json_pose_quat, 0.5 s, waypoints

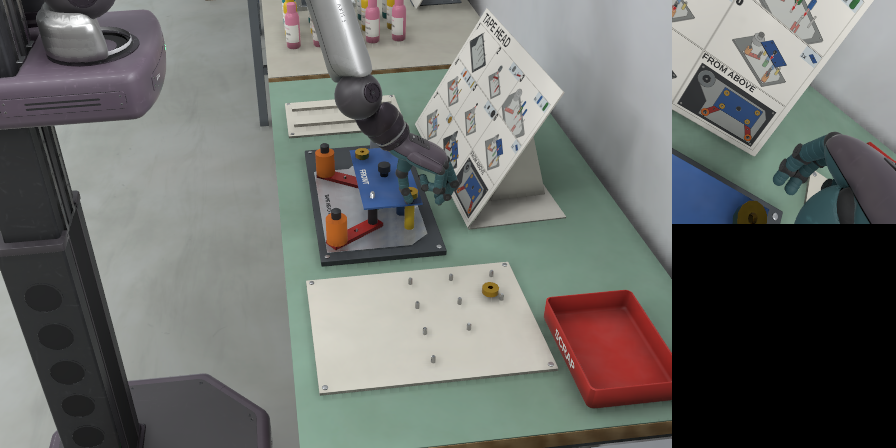R 581 -38 91, 0 -1 -100, 100 -6 0, 37, tips 15 21 125, 23 74 126, 6 73 126, -10 40 66, -21 40 59. Base. Camera 330 -1174 845, 7 82 -57, 99 -11 -3
{"arm": {"position": [0.581, -0.038, 0.091], "rotation": [0.002, 0.729, 0.685, -0.003], "gripper": 0.037, "thumb": [0.015, 0.021, 0.125], "index": [0.023, 0.074, 0.126], "middle": [0.006, 0.073, 0.126], "ring": [-0.010, 0.040, 0.066], "little": [-0.021, 0.040, 0.059]}, "base": [0.000, 0.000, 0.000]}

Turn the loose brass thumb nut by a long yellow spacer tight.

{"arm": {"position": [0.585, 0.002, 0.091], "rotation": [0.001, 0.729, 0.685, 0.003], "thumb": [0.017, 0.020, 0.125], "index": [0.024, 0.074, 0.126], "little": [-0.021, 0.040, 0.058]}, "base": [0.000, 0.000, -0.001]}
